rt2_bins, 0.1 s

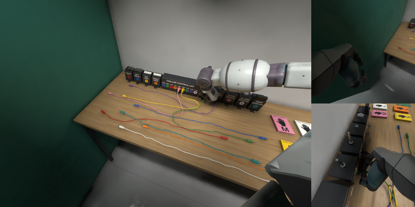R 589 -633 36, 51 -10 -86, -75 -54 -38, 0, tips 24 44 133, 28 71 136, 9 56 79. L 538 418 440, -14 -17 -98, -97 -19 17, 6, tips 24 -39 133, 26 -78 135, 9 -54 93. Base. Head -27 47. Camera 180 -36 656, 61 -31 -73, -45 -89 0

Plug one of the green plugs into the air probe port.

0 128 128 128 128 128 128 255 128 130 126 128 126 126 128 128 127 128 128 128 128 128 128 241 128 128 128 128 128 128 128 128 128 128 128 128 128 128
